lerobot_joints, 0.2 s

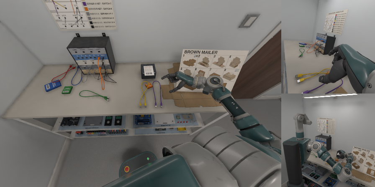R joints -33 52 33 108 -51 51 131, 413 -321 181, 29 65 -70, 78 26 57, 53, tips 15 0 125, 15 93 125, 7 44 74, -10 40 66, -22 39 60. Torso joints 721. Base. Camera 118 -33 632, 53 -21 -82, -37 -93 0
{"j1.pos": -33.1, "j2.pos": 51.9, "j3.pos": 32.9, "j4.pos": 107.7, "j5.pos": -50.8, "j6.pos": 50.7, "j7.pos": 131.5, "grip.pos": 55, "thumb_x.pos": 15.0, "thumb_y.pos": 0.5, "thumb_z.pos": 124.6, "index_x.pos": 14.8, "index_y.pos": 93.3, "index_z.pos": 125.5, "middle_x.pos": 6.6, "middle_y.pos": 43.5, "middle_z.pos": 74.3, "ring_x.pos": -9.6, "ring_y.pos": 40.1, "ring_z.pos": 65.7, "little_x.pos": -21.5, "little_y.pos": 39.1, "little_z.pos": 60.1, "t1.pos": 721.3, "forward.pos": 0.0, "left.pos": 0.0, "turn_left.pos": 0.0}

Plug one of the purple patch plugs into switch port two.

{"j1.pos": -29.2, "j2.pos": 57.1, "j3.pos": 27.8, "j4.pos": 101.1, "j5.pos": -49.7, "j6.pos": 59.0, "j7.pos": 127.3, "grip.pos": 55, "thumb_x.pos": 15.1, "thumb_y.pos": -0.2, "thumb_z.pos": 124.3, "index_x.pos": 14.8, "index_y.pos": 93.5, "index_z.pos": 125.5, "middle_x.pos": 6.6, "middle_y.pos": 43.5, "middle_z.pos": 74.3, "ring_x.pos": -9.6, "ring_y.pos": 40.2, "ring_z.pos": 65.5, "little_x.pos": -21.3, "little_y.pos": 39.2, "little_z.pos": 60.4, "t1.pos": 722.2, "forward.pos": 0.0, "left.pos": -0.1, "turn_left.pos": 0.0}
